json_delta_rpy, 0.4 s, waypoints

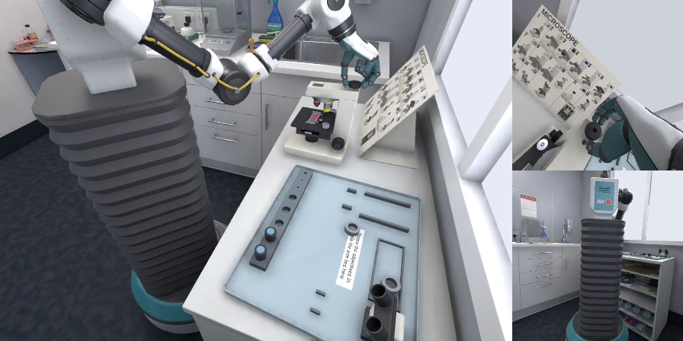R 599 -240 1079, 0 1 -100, 82 -58 -1, 35, tips 14 21 125, 24 71 125, 6 71 125, -10 42 56, -22 41 51. Base. Camera 39 -802 1382, 30 70 -65, 91 -41 -3

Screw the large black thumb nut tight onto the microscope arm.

{"arm": {"position": {"x": 1.7, "y": 0.4, "z": -0.5}, "rotation": {"roll": -0.1, "pitch": -0.1, "yaw": 55.7}, "grip": 0.36, "thumb": {"thumb_x": 1.0, "thumb_y": 0.3, "thumb_z": 0.0}, "index": {"index_x": 0.0, "index_y": 0.5, "index_z": 0.0}, "middle": {"middle_x": 0.0, "middle_y": 0.4, "middle_z": 0.0}, "ring": {"ring_x": 0.1, "ring_y": -1.9, "ring_z": 7.9}, "little": {"little_x": 0.8, "little_y": -1.8, "little_z": 6.6}}, "base": {"forward": 0.0, "left": -0.1, "turn_left": 0.0}}
